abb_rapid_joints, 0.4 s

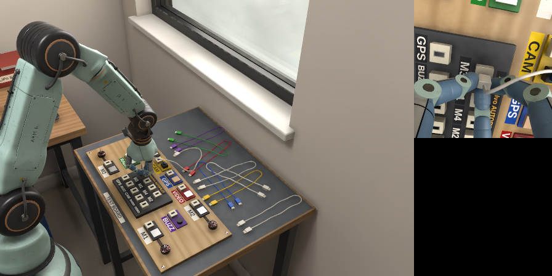R joints 7 15 124 18 32 19, 375 -11 54, 4 14 -99, 75 -65 -6, 3, tips 0 -13 146, 6 11 144, -4 1 140. Torso joints 228. Base. Camera -279 -744 934, 64 46 -61, 58 -81 0
MoveAbsJ [6.9,14.7,123.8,18.4,31.8,18.8], vmax, fine, tool0;
g_MoveTo 3.3;
Set_thumb [0.0,-12.7,145.9];
Set_index [6.1,10.6,144.2];
Set_middle [-3.9,1.2,140.1];
Set_torso [227.5];
Set_base [0.0,0.0,0.0];

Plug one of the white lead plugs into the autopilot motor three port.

MoveAbsJ [5.8,14.1,126.5,17.9,26.2,17.3], vmax, fine, tool0;
g_MoveTo 0.0;
Set_thumb [0.0,3.3,137.9];
Set_index [-8.9,-5.4,133.2];
Set_middle [5.2,-2.8,135.1];
Set_base [-0.1,0.0,0.0];
